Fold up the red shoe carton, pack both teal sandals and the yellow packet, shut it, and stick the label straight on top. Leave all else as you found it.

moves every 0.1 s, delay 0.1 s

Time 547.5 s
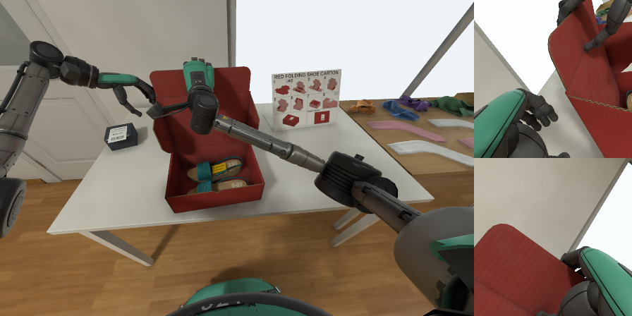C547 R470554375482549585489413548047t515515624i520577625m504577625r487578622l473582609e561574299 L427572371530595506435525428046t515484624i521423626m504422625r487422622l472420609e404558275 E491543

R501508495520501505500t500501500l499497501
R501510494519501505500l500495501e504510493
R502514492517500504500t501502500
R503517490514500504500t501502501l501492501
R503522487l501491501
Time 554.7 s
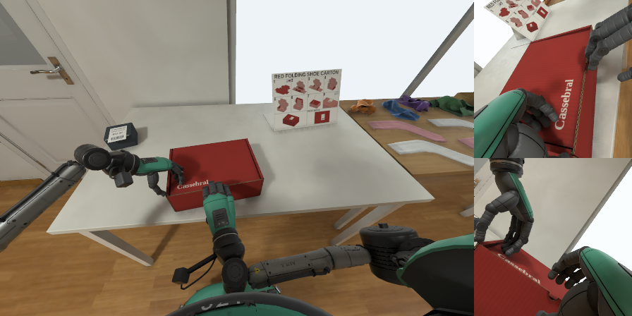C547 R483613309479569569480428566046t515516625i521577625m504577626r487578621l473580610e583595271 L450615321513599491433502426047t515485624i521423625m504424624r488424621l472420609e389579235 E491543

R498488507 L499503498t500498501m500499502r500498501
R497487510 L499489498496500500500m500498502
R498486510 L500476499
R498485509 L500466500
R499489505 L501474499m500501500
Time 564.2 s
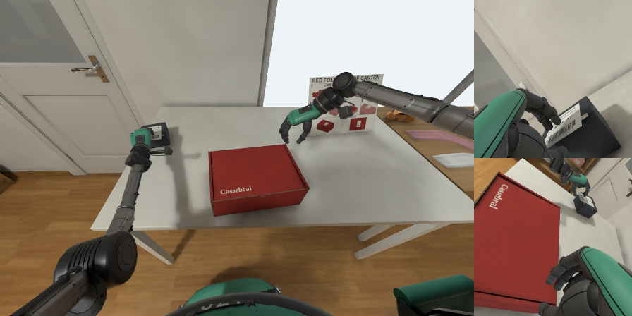C547 R555599362505600499402505517026t515526625i521567625m504567626r487568621l473570610e610541286 L403625395477571567523571433029t515475624i524431626m506431625r490460566l479461560e439592266 E491543

L501500503
hold
hold
hold
Lt500495500i500506500m500504500
hold
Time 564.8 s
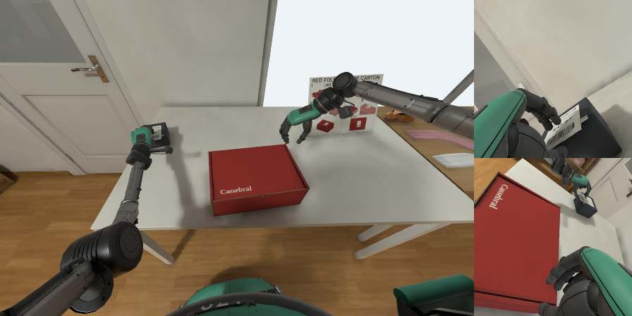C547 R555599362505600499402505517026t515526625i521567625m504567626r487568621l473570610e610541286 L403625396477571567523571433029t515475624i524431626m506431625r490460566l479461560e440591268 E491543

Lt500495500i500506500m500504500
Lt500495500i500506500m500505500
Lt500496500i500506500
Lt500496500i500506500m500505500
Lt500495500i500506500m500505500
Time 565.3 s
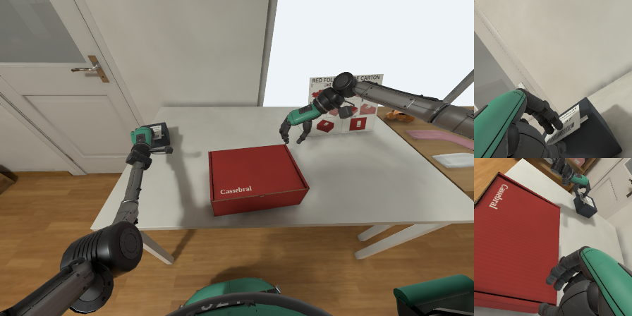C547 R555599362505600499402505517026t515526625i521567625m504567626r487568621l473570610e610541286 L403625395477571567523571433013t515467624i524441626m506438625r490460566l479461560e440591268 E491543

Li500506500m500505500
Lt500495500i500502499m500505500
Lt500500499m500505500
Lm500505500
Lt500495499i499505499m500501499
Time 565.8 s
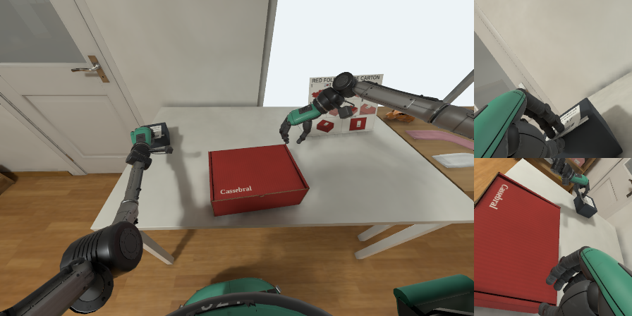C547 R555599362505600499402505517026t515526625i521567625m504567626r487568621l473570610e610541286 L403625396477570567523571433005t515464625i524445625m506445626r490460566l479461560e440591268 E491543

Lt501490498i499506499m500503498r500500498l500499498
Lt501485496i499507498m500505497r500500497l500500497
L499497502t501487496i498508497r500500497
L498491504t501491497m499506497r500500497l501500497
L498486505t501493498i498509497r500500497
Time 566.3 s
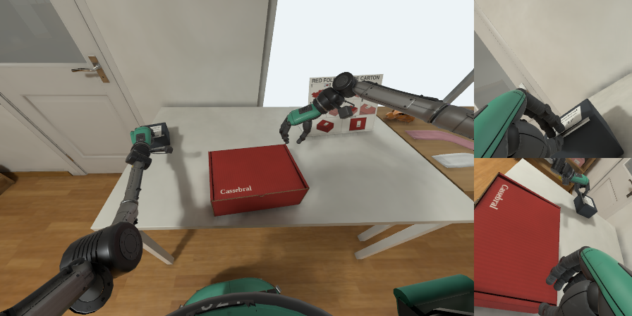C547 R555599362505600499402505517026t515526625i521567625m504567626r487568621l473570610e610541286 L403623396477570567523571433000t515459623i524446626m507446625r490460563l479461557e438591267 E491543

L498481505r500500497l501499498
L498478504t501493498r500500497l500500498
L498474505
L497471507499501499500t501491497r500499497l500500498
L497467507498500499500
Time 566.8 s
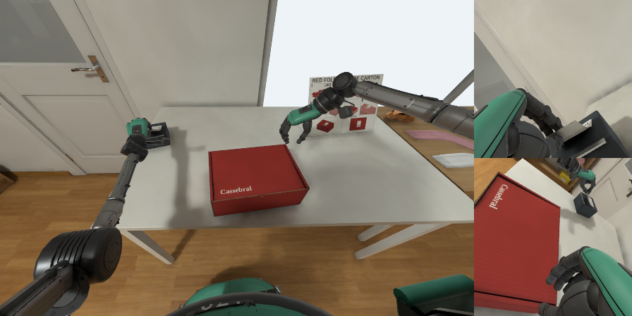C547 R555599362505600499402505517026t515526625i521567625m504567626r487568621l473570610e610541286 L402613398477571567523571433000t515460624i524449625m506447624r490460559l479461554e428589267 E491543

L497462506495500498500
L499457504490500497500m500503499r499499499l500499499
L505454499486501495500
L516456493484503495500e477475508
L530465486485505495500r500499499l500499499
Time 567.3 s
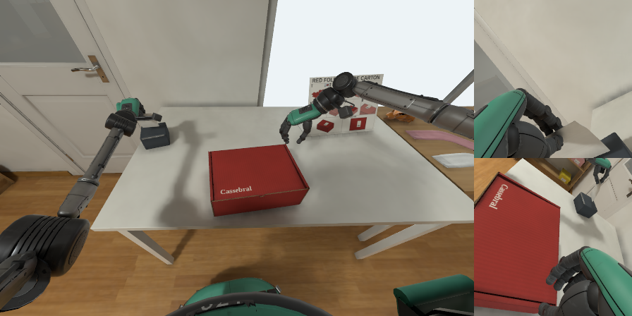C547 R555599362505600499402505517026t515526625i521567625m504567626r487568621l473570610e610541286 L403593399481581556526559423000t515459624i524449625m506447625r490459557l479459552e415578270 E491543

L541478479488507496500
L548489475491508497500
L550494474492508498500
L551495474493506498500
L552496475494505498500
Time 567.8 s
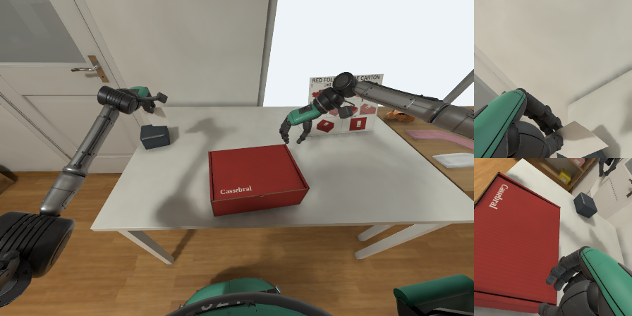C547 R555599362505600499402505517026t515526625i521567625m504567626r487568621l473570610e610541286 L425585388491591541518542411000t515459624i524449625m506447625r490458556l478459551e414580268 E491543

L552497476496504498500
L553498477e512509499
L553498478499501499500
L554499478
L554500478
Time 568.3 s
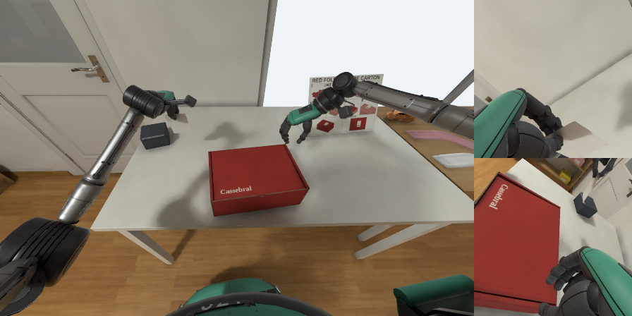C547 R555599362505600499402505517026t515526625i521567625m504567626r487568621l473570610e610541286 L451584375494593537514538408000t515459624i524449625m506447625r490458556l478459551e421585267 E491543

L554500479
L553500479e523505505
L554499478e514496510
L553499478501500500500e507489514
L553500478502500500500e513492512
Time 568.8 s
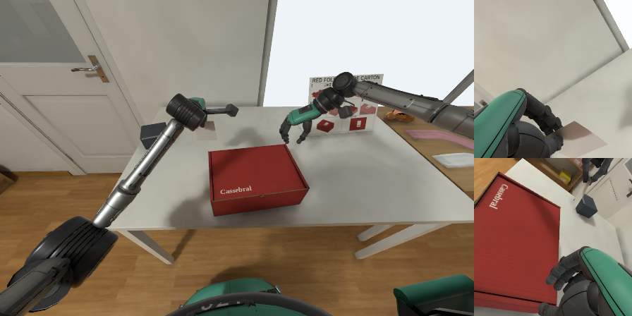C547 R555599362505600499402505517026t515526625i521567625m504567626r487568621l473570610e610541286 L479584364494593537514538408000t515459624i524449625m506447625r490458556l478459551e429585270 E491543

L553503477505500501500i498507497m500502499r500499499e522500505
L554505476509500501500e526506500
L554507476513500502500
L553509476516500502500
L553510475519501503500
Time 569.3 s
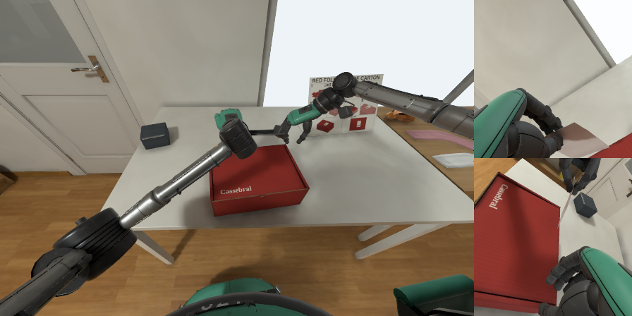C547 R555599362505600499402505517026t515526625i521567625m504567626r487568621l473570610e610541286 L505586353492586551513551415000t515459624i524450625m506446625r490457556l478459551e442588271 E491543

L553511475520501503500e526501500
L542508480516500502500e520493507
L521504491508500501500
L505501498
hold
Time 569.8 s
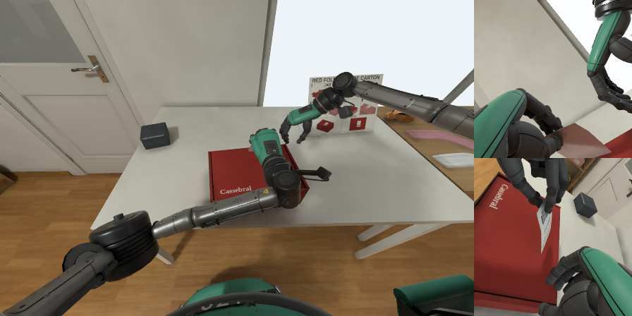C547 R555599362505600499402505517026t515526625i521567625m504567626r487568621l473570610e609541286 L524589345489570570511571430000t515459624i524450625m506446625r490457556l478459551e450587272 E491543

hold
L498504500500495498500e505497503
L498508501501489496500e511493506
L498510502502486494500e515491507
L497509502501487495500e515491506
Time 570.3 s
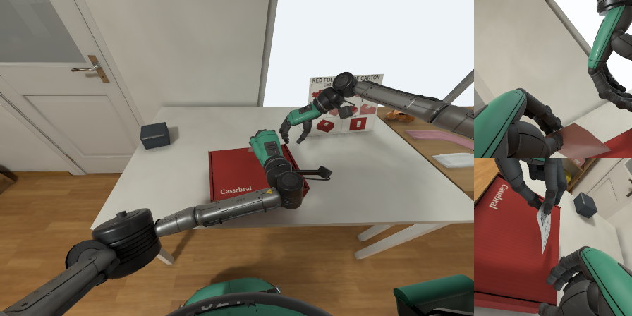C547 R555599362505600499402505517026t515526625i521567625m504567626r487568621l473570610e610541286 L524591345485571569520571432000t515459624i524450625m506446625r490457556l478459551e454585274 E491543

L498509500500492497500e510495502
L499508499501496499500
L500511493502498499500
L501513487504499499500
L503514484505499499500
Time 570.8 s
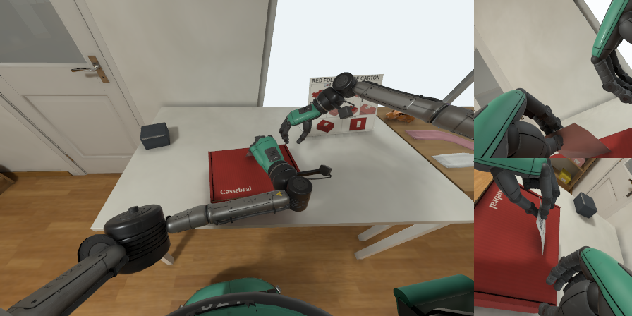C547 R555599362505600499402505517026t515526625i521567625m504567626r487568621l473570610e610541286 L523596344481570569531571437000t515459624i524450625m506446625r490457556l478459551e456585273 E491543

L503515485505499500500
L502517486505499500500
L501518487505499500500e504511488
L502519489505499499500e506514485
L502518490504499499500e507514483
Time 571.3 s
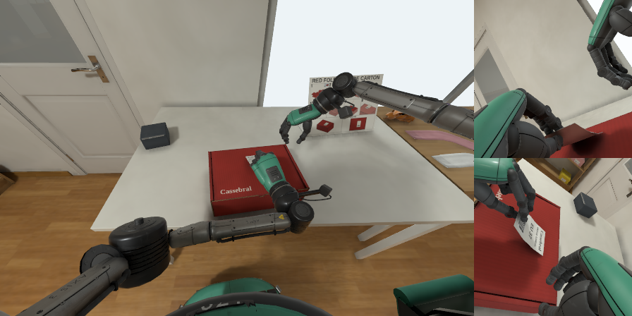C547 R555599362505600499402505517026t515526625i521567625m504567626r487568621l473570610e610541286 L524604337480563575532577444000t515459624i524450625m506446625r490457556l478459551e458591267 E491543

L501512494503499500500e505509488
hold
hold
hold
R478506495
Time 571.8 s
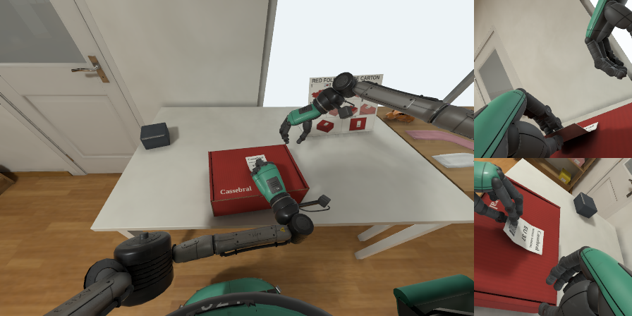C547 R555599362505600499402505517026t515526625i521567625m504567626r487568621l473570610e610541286 L524608335480560577533578447000t515459624i524450625m506446625r490457556l478459551e459593264 E491543

R456513490
R443517487
R444516487 L499500500500501501500
R449517488e484503514
R457519490
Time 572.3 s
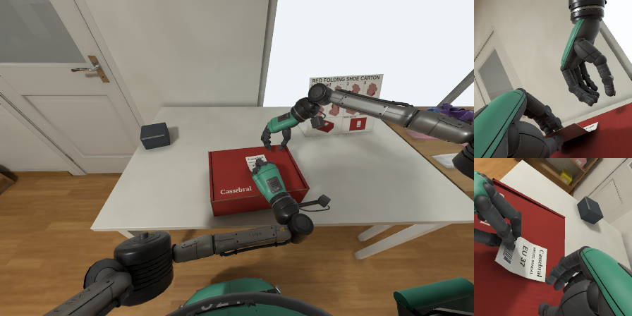C547 R533606357505600499402505516026t515526625i521567625m504567626r487568621l473570610e603544292 L524609335480560577532579447000t515459624i524450625m506446625r490457556l478459551e459593264 E491543

R470520494
R481520496
R492518498
R497515499
R502512499
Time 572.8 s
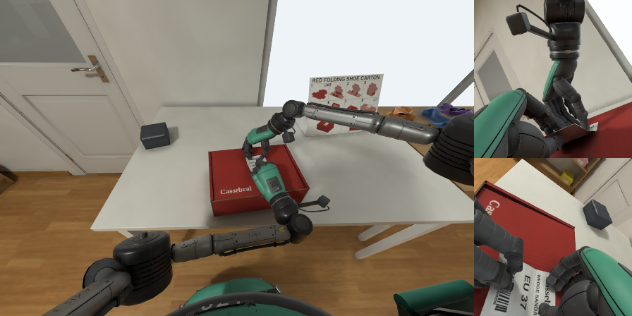C547 R521614355504600499401504517023t515526625i521565625m504564624r487568621l473570610e599547295 L524608335480560577532579447000t515459624i524450625m506446625r490457556l478459551e459593264 E491543

Rm500504501
Ri500504502m500505502
Ri500505502m500506502
Rt500501499i500506502
Rm499506502 Lt501495499i499504499m500502500
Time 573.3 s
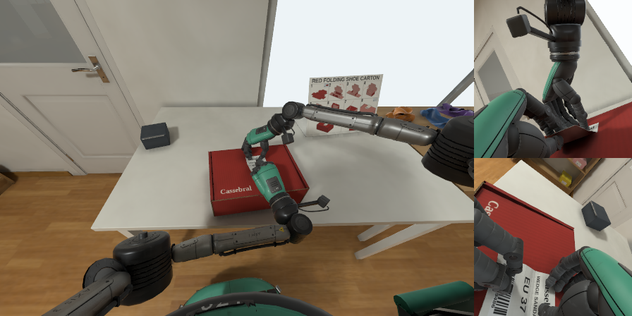C547 R521614355503600500401503517023t515526625i521564625m504565624r487568621l473570610e599547295 L524609336480560577532579447000t515460624i524450625m506446625r490457556l478459551e459593265 E491543

Ri501507502m499506502 Lt501500500i500501500m500500501
Ri501508502m499507502 Lt500501500i500499500m500499500
Lt500502499i500498499m500498499
Ri501509502m500507503 Lt500502499i500497499m500497499
R502512499i501509502 Lt500502500i500496500m500496500
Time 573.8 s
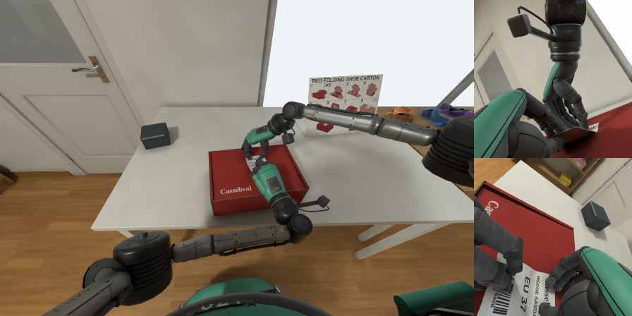C547 R521614355503600500401503517024t515527624i521564625m504567624r487568621l473570610e599547295 L524608335480560577532579447001t515462624i524449624m506444625r490457556l478459551e459593265 E491543

Ri500510502 Lt500507500i500491501m500494500r500501504l500501503
R502512499m500507503 Lt500508500i500492501r500501503
Ri500511502 Lt501507500i500494500m500497500r500502507l501502506
Ri500512502 Lt501505500i500497500r500501504
L501500496l500500503
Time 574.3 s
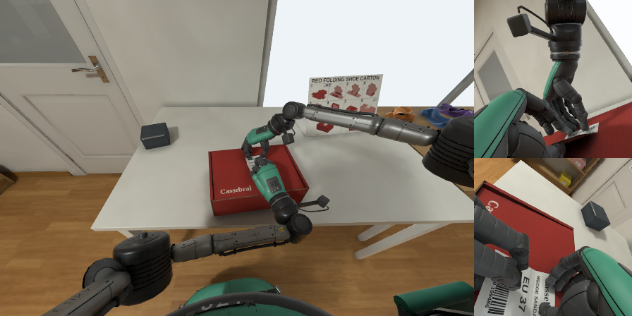C547 R521614355503600500401503517024t515527624i521565625m504567624r487568621l473570610e599547295 L524608336480560577532579447017t514471624i524439625m506438625r490459561l479460556e459593265 E491543

Rm500508504 L503501487t502501500r500500502l500500502
Ri500513503 L501500479498502500500r500500502l500500502e493511488
L495495475495507501500t501499500r500500502e480513486
Ri500513502 L486492478491511503500r500500502
Rt500499501 L478490486489513504500t500498500
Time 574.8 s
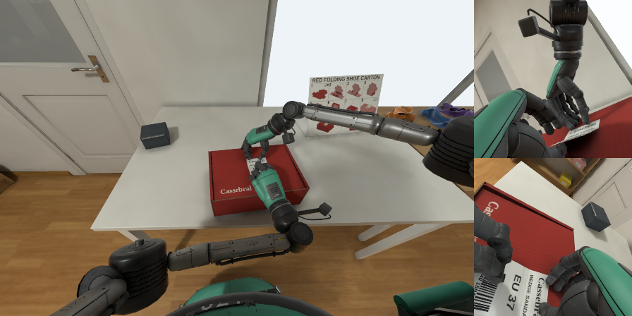C546 R521614355503600500401503517026t515527624i521569626m504568626r487568621l473570610e599547295 L523608328483563576528577442019t516472624i524438625m506438625r490459564l478461559e451597261 E491543

R502508499i500509501 L473491494488514504500t499497500r500501501
R502499498 L470491496487515504500
R503495490i500507501m500505502 L464492497487514504500e445490498
R503496478i500502500m500503501 L454493500487512503500e440485495
R504499473i500493499m500500499 L446494503487510502500l500500501e437479490
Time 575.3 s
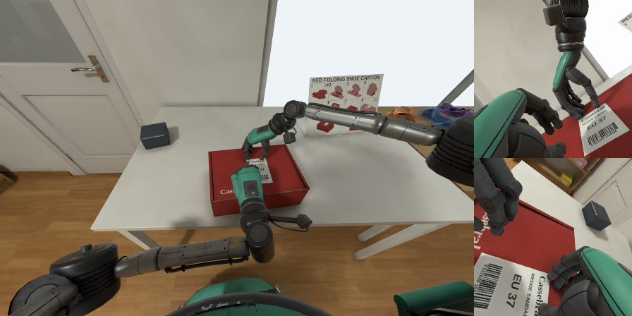C547 R522613351505600499401505517035t515526625i521577627m504574628r487568621l473570610e602546292 L508604322496578563506563423016t515469624i524438625m506438625r490460566l478461559e424593258 E491543

R504504478i500491499m500495498 L443496505487508501500e437474484
R503509487i500492499m500494498 L442497507487507501500e440469481
R501513495i500496499 L441499508487507501500e443464478
R501507497 L441499508487507501500e447460475
R503497496 L442498508487507500500e453456473
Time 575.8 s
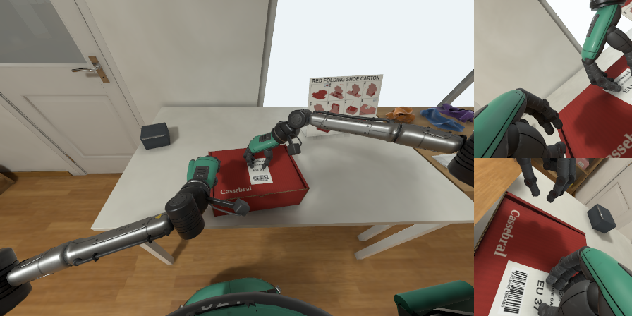C547 R522614345504600500401504517026t515526625i521567625m504567625r487568621l473570610e605546290 L480603325502590544492544411016t515469624i524438625m506438625r490460566l478461560e394577249 E491543

R504492489 L443498508487507500500e459455472
R504493480 L442498508487507501500e467455473
R504500475 L454498506490506500500
R503506479 L476497502
R502510487 L494500500
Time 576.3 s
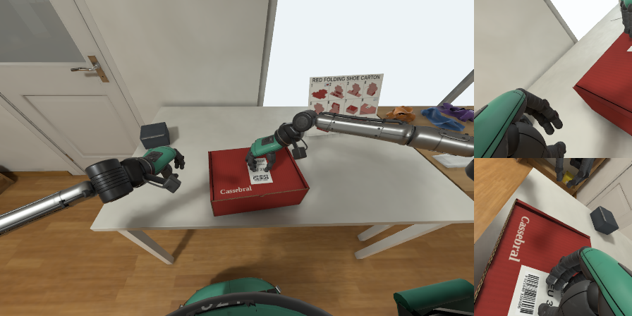C547 R524613336505600500402505517027t515526625i521567625m504567626r487568621l473570610e610544285 L453602328505596526481526405016t515469624i524438625m506438625r490460566l478461560e380559237 E491543

R501512495
R502500500
R503480500e502490499
R511465500
R526460499
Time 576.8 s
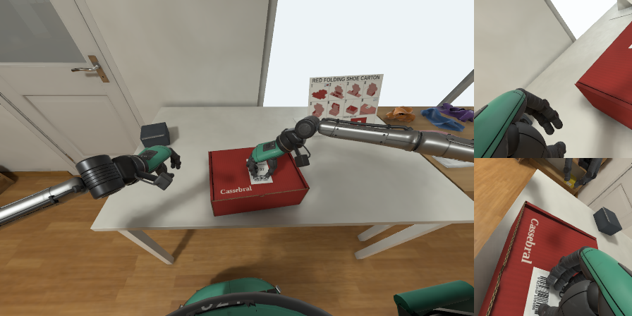C547 R525610334505600499402505517026t515526625i521567625m504567626r487568621l473570610e612542283 L453602328506597525481526405016t515469624i524438625m506438625r490460566l478461560e380559237 E491543

R542470498
R553479498
R558485499
R559487499
R559487499
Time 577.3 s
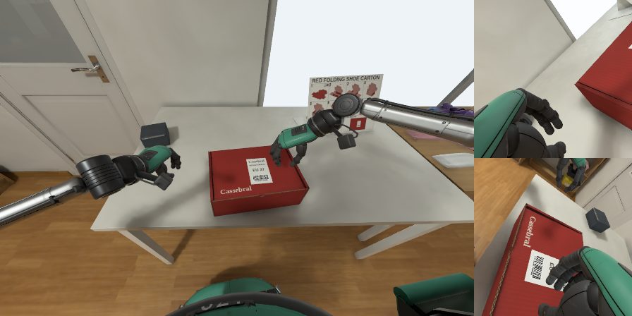C547 R548597333505600500402505517026t515526625i521567625m504567626r487568621l473570610e623539267 L453602328506597525481526405016t515469624i524438625m506438625r490460566l478461560e380559237 E491543

R559487498
R560487499
R559487499
R547490499
R525495499
